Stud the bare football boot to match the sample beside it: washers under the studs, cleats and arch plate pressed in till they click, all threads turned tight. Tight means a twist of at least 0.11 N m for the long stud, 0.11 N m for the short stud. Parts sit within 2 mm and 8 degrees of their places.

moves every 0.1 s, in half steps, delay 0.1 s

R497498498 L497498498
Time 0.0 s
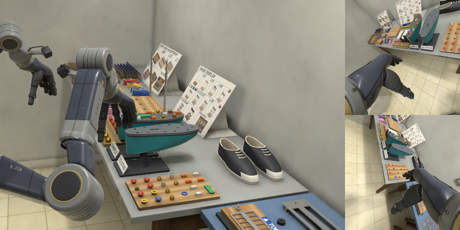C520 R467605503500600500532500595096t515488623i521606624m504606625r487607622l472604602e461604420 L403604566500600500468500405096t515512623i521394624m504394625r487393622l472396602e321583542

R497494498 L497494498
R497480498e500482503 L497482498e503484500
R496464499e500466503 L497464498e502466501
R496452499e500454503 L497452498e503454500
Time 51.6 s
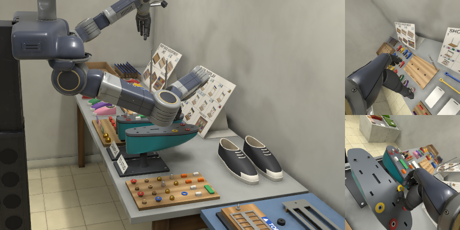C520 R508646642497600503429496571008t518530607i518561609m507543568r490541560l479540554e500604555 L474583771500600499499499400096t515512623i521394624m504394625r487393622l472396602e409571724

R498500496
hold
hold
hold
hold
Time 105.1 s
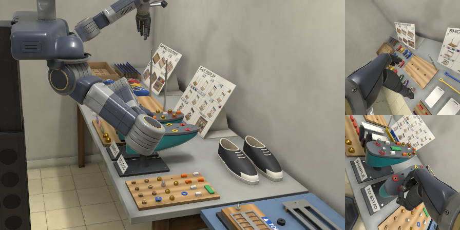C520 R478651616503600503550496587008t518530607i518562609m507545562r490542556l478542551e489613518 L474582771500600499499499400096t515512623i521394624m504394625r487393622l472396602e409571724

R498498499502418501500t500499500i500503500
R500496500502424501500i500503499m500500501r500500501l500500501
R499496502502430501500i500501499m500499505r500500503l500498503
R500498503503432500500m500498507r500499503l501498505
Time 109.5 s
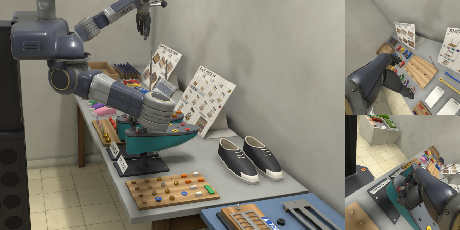C520 R477651617497600504441495581005t517532606i518560608m506544564r490542557l478541552e496596521 L474582771500600499499499400096t515512623i521394624m504394625r487393622l472396602e409571724

R502502497500574500500
R501502496500570500500e489482475
R498502496500568500500e480550480
R500502497500568500500e475590490
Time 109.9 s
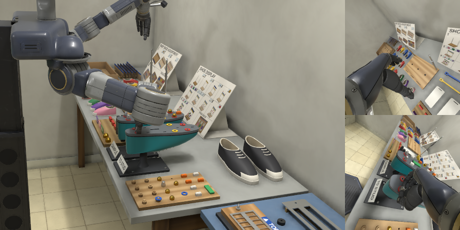C520 R478651617499600505492495600005t518532606i518560608m506544563r490542556l478541551e492589512 L474583771500600499499499400096t515512623i521394624m504394625r487393622l472396602e409571724

R501502496500574500500
R501502496498584499500
R501500496498586499500
R501500496501576498500
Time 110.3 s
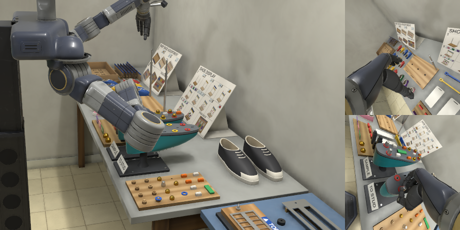C520 R478651616502600504548495588005t518532607i518560608m506544563r490542556l478541551e488608514 L474582771500600499499499400096t515512623i521394624m504394625r487393622l472396602e409571724

R500500497501560498500
R500500497500532500500
R501500498498510499500
hold
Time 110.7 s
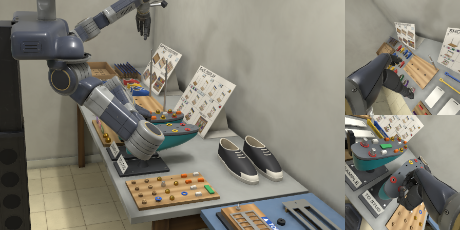C520 R478651616504600504575494566005t517532607i518560608m506544563r490542556l478541551e488620526 L474583771500600499499499400096t515512623i521394624m504394625r487393622l472396602e409571724

hold
R502500497500494500500t501506497i501494497r500501500
R501500498500484500500t500501499i500498499r500501500
R501500498500462500500t500499500i500501500r500499500
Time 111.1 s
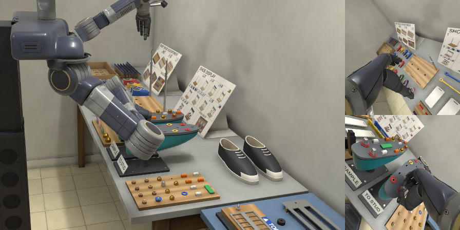C520 R478651616504600504573494568005t518532607i518560608m506544563r490542556l478541551e488620526 L474582771500600499499499400096t515512623i521394624m504394625r487393622l472396602e409571724

R501502498500438500500t500497501i500503500r500499500e497440432
R500502497497424500500t499496500i499504500
R498502499497416500500
R498500499502416501500i499503500m500500501
